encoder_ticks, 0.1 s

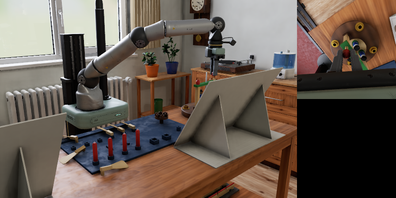R joints -22 51 46 45 -34 94 -12, 552 411 196, 0 -1 -100, 91 -42 0, 17. Torso joints 436. Base. Camera 1387 -678 431, -75 61 -26, 63 77 -1
1798,2626,2571,2563,1659,3116,1908,17,436,0,0,2048

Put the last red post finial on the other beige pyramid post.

1803,2625,2572,2574,1661,3107,1909,0,436,0,0,2048
